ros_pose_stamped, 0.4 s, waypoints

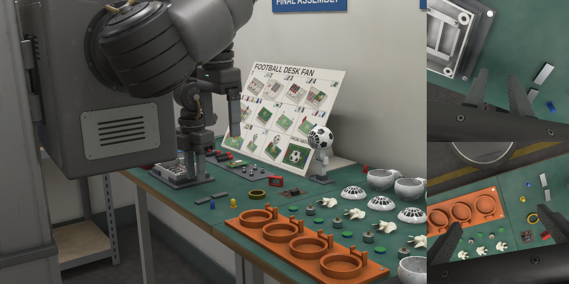R 315 38 218, 0 0 -100, 0 100 0, 110. L 345 259 43, 0 0 -100, 27 -96 0, 29. Base. Camera -164 -937 469, 41 87 -25, 90 -44 -6
right_pose: {position: {x: 0.3152, y: 0.0377, z: 0.2182}, orientation: {x: 0.000, y: -1.000, z: 0.000, w: 0.000}}
right_gripper: {position: 0.1100}
left_pose: {position: {x: 0.3449, y: 0.2594, z: 0.0426}, orientation: {x: -0.990, y: -0.138, z: 0.001, w: 0.002}}
left_gripper: {position: 0.0292}
base: {forward: 0.0000, left: 0.0000, turn_left: 0.000}

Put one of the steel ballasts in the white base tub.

right_pose: {position: {x: 0.3150, y: 0.0376, z: 0.2183}, orientation: {x: 0.000, y: -1.000, z: 0.000, w: 0.000}}
left_pose: {position: {x: 0.3650, y: 0.2109, z: 0.0511}, orientation: {x: -0.996, y: -0.092, z: 0.001, w: 0.001}}
